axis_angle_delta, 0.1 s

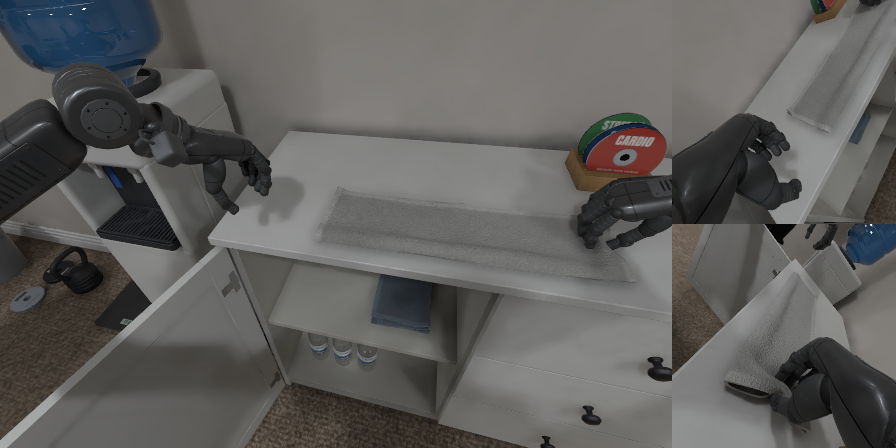R 652 -280 386, 14 11 -98, -1 99 11, 15, tips 15 31 125, 21 61 126, 4 61 126, -12 57 121, -28 62 109. L 545 284 480, 7 -4 -100, -86 50 -8, 40, tips 16 -19 124, 21 -74 125, 4 -75 125, -12 -75 121, -28 -77 109. Camera 195 24 790, 70 23 -68, 26 -96 -6

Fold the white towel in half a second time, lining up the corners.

right position: -0.1 0.4 0.0; rotation: -0.29 0.03 0.96 0.1; gripper: 0.4; thumb: 0.0 0.6 0.0; index: 0.0 -0.7 0.0; middle: 0.0 -0.6 0.0; ring: 0.0 -0.5 0.0; little: 0.0 -0.4 0.0
left position: 0.0 0.0 0.0; gripper: 4.0; thumb: 0.0 0.0 0.0; index: 0.0 0.0 0.0; middle: 0.0 0.0 0.0; ring: 0.0 0.0 0.0; little: 0.0 0.0 0.0
